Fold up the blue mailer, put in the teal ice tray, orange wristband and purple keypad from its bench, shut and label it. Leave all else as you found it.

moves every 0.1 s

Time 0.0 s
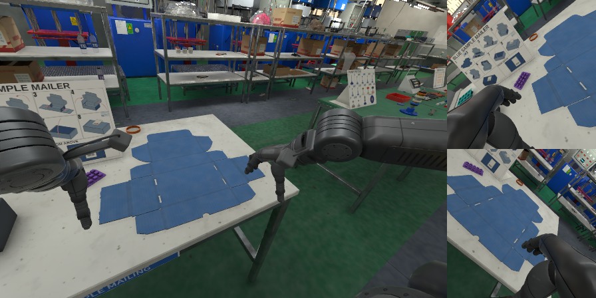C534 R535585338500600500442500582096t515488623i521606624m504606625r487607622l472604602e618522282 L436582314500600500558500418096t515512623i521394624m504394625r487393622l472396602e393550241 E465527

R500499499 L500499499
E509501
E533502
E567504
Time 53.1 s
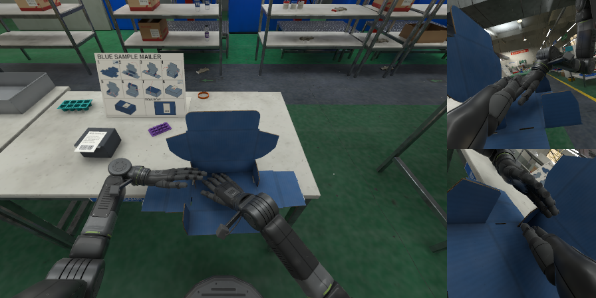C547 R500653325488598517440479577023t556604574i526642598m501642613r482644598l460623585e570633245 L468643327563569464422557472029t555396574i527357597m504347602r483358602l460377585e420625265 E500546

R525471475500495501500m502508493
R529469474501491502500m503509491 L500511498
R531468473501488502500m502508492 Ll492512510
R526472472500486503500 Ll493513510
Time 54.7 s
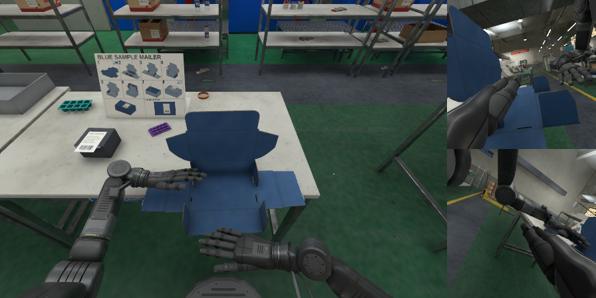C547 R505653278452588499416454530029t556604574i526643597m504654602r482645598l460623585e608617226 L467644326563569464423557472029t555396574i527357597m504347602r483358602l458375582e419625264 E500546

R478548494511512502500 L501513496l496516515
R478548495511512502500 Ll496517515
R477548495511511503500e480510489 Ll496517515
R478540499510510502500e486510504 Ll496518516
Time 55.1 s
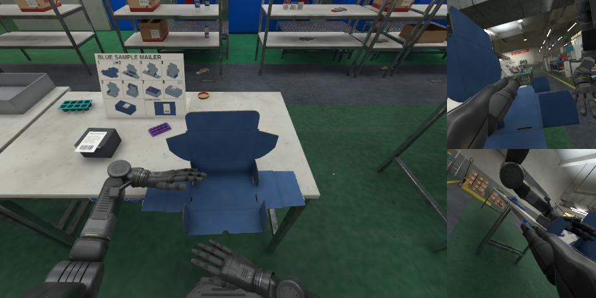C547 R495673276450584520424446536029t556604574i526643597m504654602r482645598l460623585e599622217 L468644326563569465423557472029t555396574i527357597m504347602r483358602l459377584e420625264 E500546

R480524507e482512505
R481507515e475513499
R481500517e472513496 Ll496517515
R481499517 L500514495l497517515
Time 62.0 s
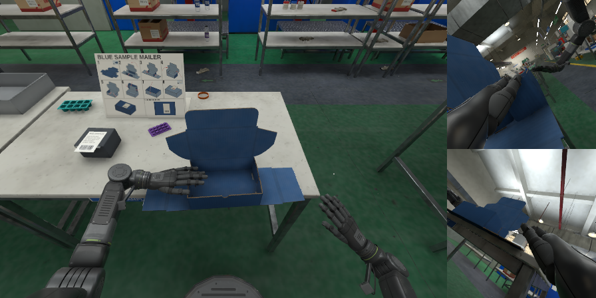C547 R584664316437543564469410531029t556604574i526643597m504653602r482645597l460623585e592627225 L468650333562579496422561491029t555396574i527357597m504347602r483358601l460377585e421627261 E500546

R498500502
L500513499t500505507
hold
hold
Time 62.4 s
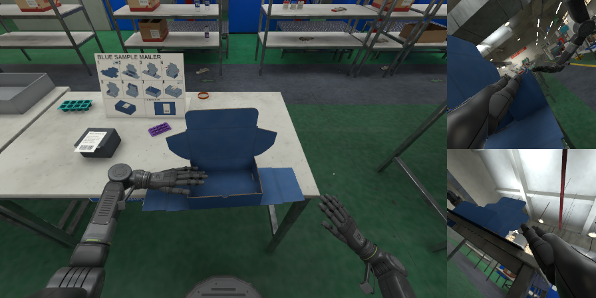C547 R584664316437543564469410531029t556604574i526643597m504653602r482645597l460623585e591627225 L468650333562579496421561491029t555396574i527357597m504347602r483358601l460377585e421627261 E500546

Rt501499500i500499501 Lt502506507
Rt515486508i499493508m500495504r500499502
Rt522458526i497482517m500486512r502492509l502498503
Rt506430541i496473521m500472518r503482516l504495506 Lt502506508
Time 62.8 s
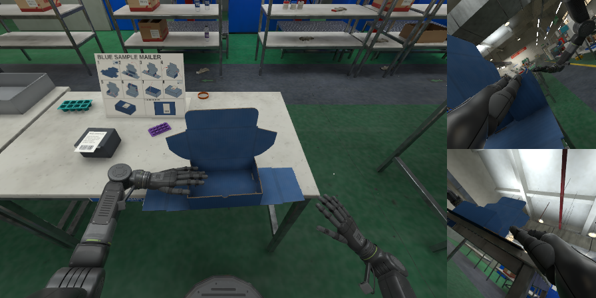C547 R584664316437543564469410531044t575578591i524631610m504643611r483640603l461622587e591627225 L468650333562579496421561491030t555396574i527357597m504347602r483358601l460377585e421627261 E500546

Rt466412542i496472518m500463518r504477517l508489511 Lt501505508l498505504
Rt445424525i497480511m500472511r503474514l510484514 Lt500505508
Rt454453507m500482504r502481508l507488510 Lt497504507
Rt477477498r501488505 Lt493503507
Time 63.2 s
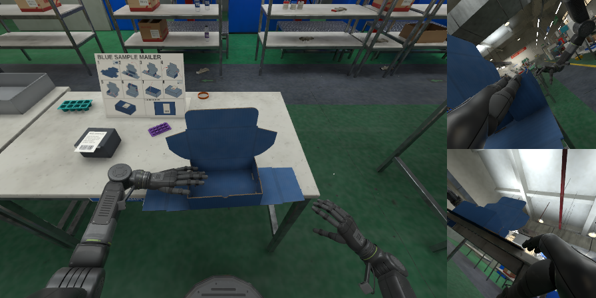C547 R584664316437543564469410531096t524493625i521606624m504608625r487610620l471606601e591627225 L468650333562579495421561491029t555396574i527357597m504347602r483358601l460378585e421627261 E500546

Rt488492497l501497502 Ll499503503
Rt493497499 Lt495503508
R498502502t495500500i500499500m500499500r500498500
R491510507500498501500l500502499 Lt495503507
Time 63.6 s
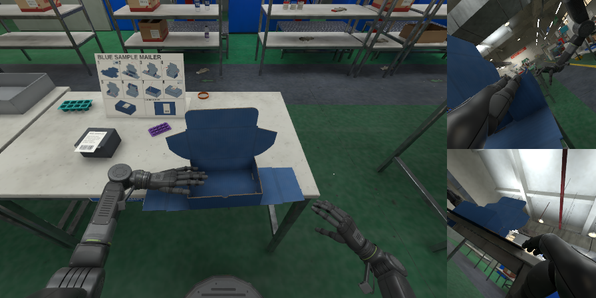C547 R583665316436543564469410530096t515488623i521605624m504606625r487606622l472602604e591627225 L468650333562578495421561491029t554396575i527357597m504347602r483358601l460378585e421627261 E500546

R483518511501497501500t500501500i500499501m500498500r500498500 Ll499502503
R477514512501497500500r500499500e494504516
R475504510499496499500t500501500i500498501m500498500r500499500l501500500 Ll500503504
R481489507498496498500l500499500 Ll500505505
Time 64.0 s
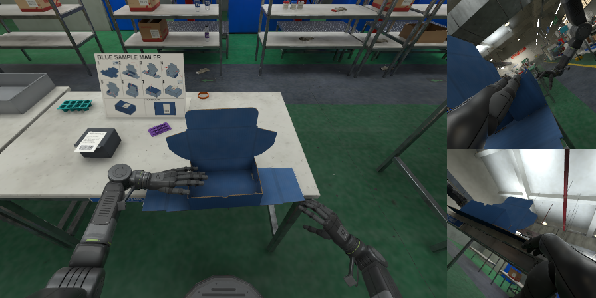C547 R574669320433543560468410529096t515490623i521604625m504604625r487605622l472603603e589628231 L468650333562579495421561491029t554395574i527357597m504347602r483358601l460377584e421627261 E500546

R489476504497496497500t500501500m500499500r500499500l500499501
R497469502496495495500m500499500 Ll499505505
R501465503496494495500t500502501i500498500m500498500r500498500l500498501
R500465505496492495500l500499501e525486494 Lt496504508
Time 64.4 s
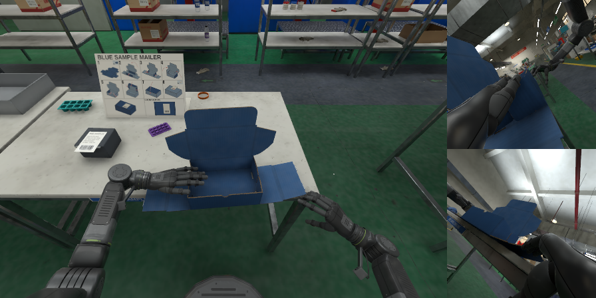C547 R573658321432550554460413530096t515490624i521602625m504602625r487603622l472602604e593626225 L468650333562579496421561491029t553395574i527357597m504347602r483358601l460378586e421627261 E500546

R497464506496490494500t500503501i500498500m500497500r500497500l500499501
R493465507496489494500 Ll500504505
R489467508496488495500t500503500i500498500m500498500l501500500
R485469508497487496500t500504501i500497501r500499500l500499501
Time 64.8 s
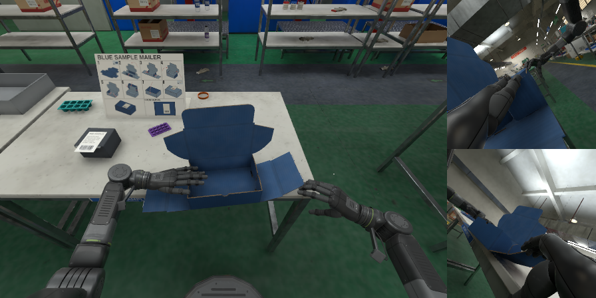C547 R570642323429559538448419527088t515494625i521599625m504597625r487600622l472601604e604620228 L468650333562579496422561491029t554396574i527357597m504347602r483358601l459377585e420627261 E500546

R480472509498487497500t500502500i500498500r500498500l500498501 Ll501505505
R476476510499486498500
R473479512500485499500m500501500l500499500 Ll501504505
R470484512500484500500t500502500i500499500m499500500r500499500l500499500e501498534 Ll501504505
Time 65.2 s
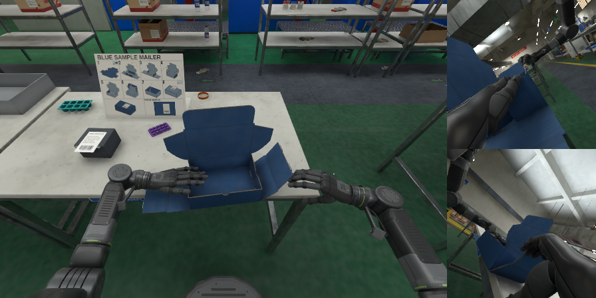C547 R561633325425561524441421518085t516496625i521598625m504596625r487599622l472598605e607617238 L468650333562579496421561490029t553395574i527357597m504347602r483358601l460378586e420627261 E500546

R468488512500484500500t499500500m500501500e497499536 Lr500501500l501504505
R467491511500485500500m500502500e492500534 Lt496503507r500497496
R465494509500486500500 Ll501504505
R462499506500488499500m500505500 Lt494502506l501504505
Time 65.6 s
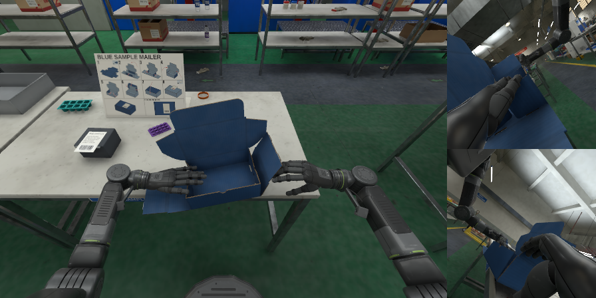C547 R546629329421561505439420503084t515496625i521597625m504595625r487598622l472598605e605617252 L467650333562578496422562491029t555396575i527357597m504347602r483358602l460375583e420627261 E500546

R463502504500490499500t500501500m500503500r500499500l500500501 Lt495503506l501506507
R463506502500491499500l501498501
R463511501499493498500t500501500i500495501m501500500r500498500l500497501 Lt494502506
R466514501499496495500t500502500i500495501m501500500r500497500l500498501 Lt496503506l500507507
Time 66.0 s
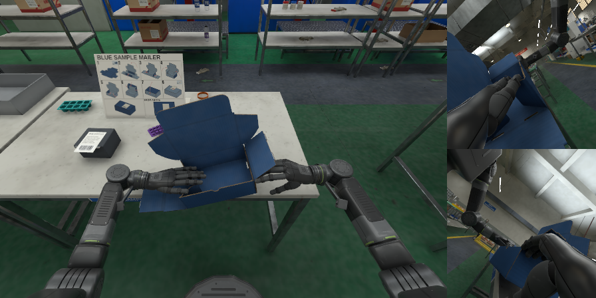C547 R534630329420560496441420496084t515497625i522602624m504591626r487596622l472595606e597619261 L466649333563578497422562491029t554395574i527357597m504347602r483358601l461378586e419627261 E500546

R471515501500498491500t500512501i499488502m500498500r500495500l500497502 Ll500506506
R476514500500500487500t501525500i499481502m500495499 Lt496503507
R481512500501500485500t501526499i499480502m500495499r500494500l500495502 Lt497503507l499502502
R487510500501500485500t501511500i499483502m500501499r500496500l500497501 Lt497503507
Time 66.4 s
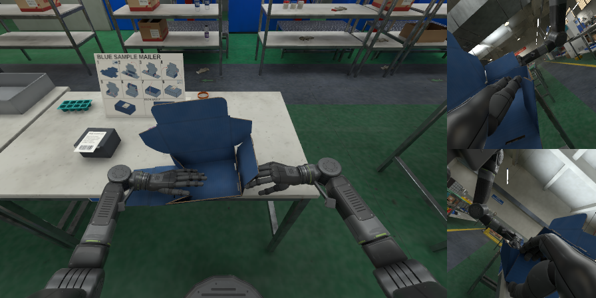C547 R527635328429570495430428495047t516522625i521586626m504583625r488590622l473590609e596619262 L467653332561579495421560490031t552398578i527357597m504347602r483358601l461382590e420627260 E500546

R493506501501500485500t499489499i500493500m500503500r500495500 Lt496502504l500498498
R499503500501501486500 Lt502499498l500496495
R500503499501501487500t499492499i500499499m500498500r500495500l500495500 Lt503498496l500496495
R500504499501500488500l500495500 Lt503498495
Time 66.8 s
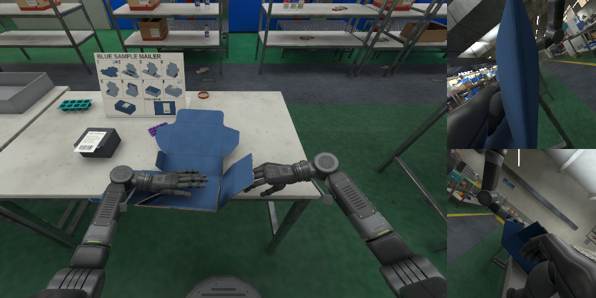C547 R527637328443582497418443495059t515510624i521584625m504585625r488585622l473584611e599617263 L468653332560580495420559490030t553397577i527357597m504347602r483358601l461378586e421627260 E500546

R499504499501500489500t500502500r500498500l499502499 Lt502499498
R499503500501500490500i500499500r500496500l499502498e507492505 Lt502499498
R499503500501500490500t501509500i500495500m500498500r500494500l499499498
R500502499501500490500t502522497i500488499m500494499
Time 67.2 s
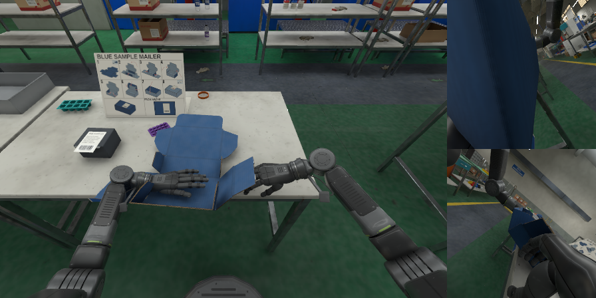C547 R527639328457590498410456494050t515516624i521580625m504583625r488579622l473581610e602614265 L468653332560580495420559490029t556396575i527357597m504347602r483358601l460378585e421627260 E500546

R500502499500500490500t502526495i500486498m500492499r500496500l500497499
R500502500501500490500t502532490i500481496m500488498r500496500l500496500
R500502500501500490500t501521493i500485497m500489499r500494500l500494500
R501501499501500491500t500507498i500492499m500492499
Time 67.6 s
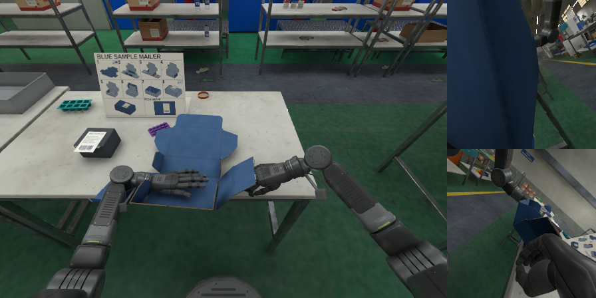C547 R528640328470595499405470494001t517549616i521560622m504569623r488573622l473575609e603612268 L468653332560580495420559490029t556396574i527357597m504347602r483358601l460378585e421627260 E500546

R501501499501500491500t498477508i500508504m500502502r500498500l500499500
R500502500500500491500t498477508r500497500l500497500
R499502500500500490500t499485505i500505502m500501502r500497500
R499502499501500488500m500496500r500495500l500495500
